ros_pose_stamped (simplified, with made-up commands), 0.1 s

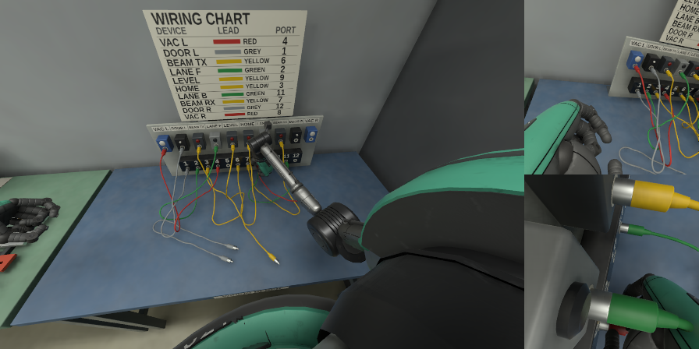R 587 -284 66, 64 27 -73, -39 -70 -60, 1, tips 15 35 106, 18 57 108, 6 45 62, -10 43 56, -22 42 51. L 479 289 225, -22 -73 -65, -97 24 5, 11, tips 18 -28 106, 17 -65 108, 6 -43 74, -10 -40 66, -21 -39 60. Base. Head -28 45. Camera 76 -37 596, 62 -33 -72, -47 -88 1
right_pose: {position: {x: 0.5874, y: -0.2844, z: 0.0658}, orientation: {x: -0.879, y: 0.299, z: -0.278, w: 0.245}}
right_gripper: {position: 0.0010}
right_thumb: {thumb_x: 0.0152, thumb_y: 0.0348, thumb_z: 0.1057}
right_index: {index_x: 0.0185, index_y: 0.0569, index_z: 0.1077}
right_middle: {middle_x: 0.0062, middle_y: 0.0448, middle_z: 0.0624}
right_ring: {ring_x: -0.0099, ring_y: 0.0432, ring_z: 0.0557}
right_little: {little_x: -0.0219, little_y: 0.0419, little_z: 0.0509}
left_pose: {position: {x: 0.4791, y: 0.2890, z: 0.2248}, orientation: {x: 0.567, y: -0.709, z: 0.239, w: 0.344}}
left_gripper: {position: 0.0114}
left_thumb: {thumb_x: 0.0178, thumb_y: -0.0281, thumb_z: 0.1059}
left_index: {index_x: 0.0174, index_y: -0.0654, index_z: 0.1082}
left_middle: {middle_x: 0.0064, middle_y: -0.0434, middle_z: 0.0739}
left_ring: {ring_x: -0.0100, ring_y: -0.0399, ring_z: 0.0660}
left_little: {little_x: -0.0212, little_y: -0.0392, little_z: 0.0596}
base: {forward: 0.0000, left: 0.0000, turn_left: 0.000}
head: {pan: -0.487, tilt: 0.784}

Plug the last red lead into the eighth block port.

right_pose: {position: {x: 0.5902, y: -0.2856, z: 0.0686}, orientation: {x: -0.880, y: 0.297, z: -0.279, w: 0.246}}
right_gripper: {position: 0.0000}
right_thumb: {thumb_x: 0.0198, thumb_y: 0.0523, thumb_z: 0.0959}
right_index: {index_x: 0.0221, index_y: 0.0396, index_z: 0.0971}
right_middle: {middle_x: 0.0062, middle_y: 0.0448, middle_z: 0.0628}
right_ring: {ring_x: -0.0103, ring_y: 0.0427, ring_z: 0.0556}
right_little: {little_x: -0.0213, little_y: 0.0413, little_z: 0.0510}
left_pose: {position: {x: 0.4809, y: 0.2884, z: 0.2240}, orientation: {x: 0.568, y: -0.709, z: 0.238, w: 0.344}}
left_gripper: {position: 0.0119}
left_thumb: {thumb_x: 0.0177, thumb_y: -0.0273, thumb_z: 0.1067}
left_index: {index_x: 0.0174, index_y: -0.0652, index_z: 0.1082}
left_middle: {middle_x: 0.0064, middle_y: -0.0430, middle_z: 0.0738}
left_ring: {ring_x: -0.0101, ring_y: -0.0401, ring_z: 0.0654}
left_little: {little_x: -0.0210, little_y: -0.0392, little_z: 0.0597}
base: {forward: 0.0002, left: -0.0003, turn_left: 0.000}
head: {pan: -0.484, tilt: 0.784}
